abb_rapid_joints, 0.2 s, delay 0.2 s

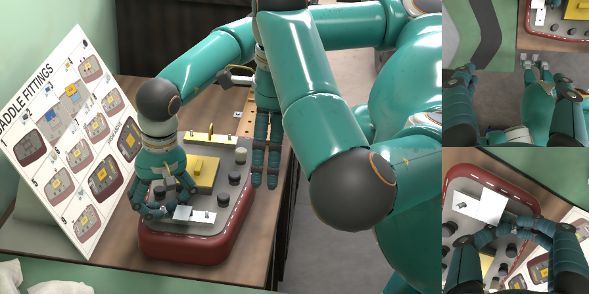R joints 117 4 -79 47 -82 87 -142, 494 171 77, 0 0 -100, 87 49 0, 6, tips 0 -14 129, 12 9 130, -12 9 131. L joints 121 93 -58 128 -50 106 -19, 301 250 291, 0 0 -100, 0 -100 0, 126, tips 0 75 145, 12 -74 147, -12 -74 147. Torso joints 440. Base. Camera 219 1168 912, 14 -82 -56, -98 -18 1
T_ROB_R: MoveAbsJ [117.1,3.8,-79.5,47.3,-82.2,87.3,-141.9], vmax, fine, tool0;
T_ROB_R: g_MoveTo 6.2;
T_ROB_R: Set_thumb [0.0,-14.1,129.1];
T_ROB_R: Set_index [11.5,9.4,130.4];
T_ROB_R: Set_middle [-11.5,9.0,130.5];
T_ROB_L: MoveAbsJ [120.8,93.4,-58.2,128.4,-49.8,105.7,-19.3], vmax, fine, tool0;
T_ROB_L: g_MoveTo 126.1;
T_ROB_L: Set_thumb [0.0,75.1,145.4];
T_ROB_L: Set_index [11.5,-74.1,146.5];
T_ROB_L: Set_middle [-11.5,-74.1,146.5];
Set_torso [439.7];
Set_base [0.0,0.0,0.0];

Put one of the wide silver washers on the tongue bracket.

T_ROB_R: MoveAbsJ [117.3,3.9,-79.4,47.3,-82.1,87.4,-141.9], vmax, fine, tool0;
T_ROB_R: g_MoveTo 12.7;
T_ROB_R: Set_thumb [0.0,-18.0,129.2];
T_ROB_R: Set_index [11.5,13.9,130.4];
T_ROB_R: Set_middle [-11.5,13.5,130.5];
Set_base [0.1,-0.1,0.0];
